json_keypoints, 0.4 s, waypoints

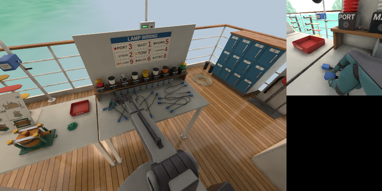R 731 141 41, -10 63 -77, 99 15 0, 0, tips 13 36 121, 17 60 122, 7 33 78, -8 29 70, -16 30 61. Base. Camera 28 135 836, 64 -31 -71, -44 -90 0
{"arm": {"points": [742.9, 65.9, 133.3, 721.2, 139.8, 40.7, 741.0, 142.9, 40.7], "thumb": [13.3, 35.8, 121.3], "index": [16.7, 59.7, 121.9], "middle": [7.0, 32.8, 77.7], "ring": [-8.1, 29.3, 70.3], "little": [-16.3, 29.9, 60.8]}, "base": [0.0, 0.0, 0.000]}

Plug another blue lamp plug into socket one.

{"arm": {"points": [718.9, 30.4, 170.2, 735.6, 104.8, 77.0, 754.8, 97.6, 76.9], "thumb": [20.3, 70.8, 101.1], "index": [23.6, 22.1, 102.0], "middle": [7.0, 31.4, 72.5], "ring": [-8.1, 28.0, 65.2], "little": [-15.5, 29.9, 59.2]}, "base": [0.2, 0.1, 0.000]}
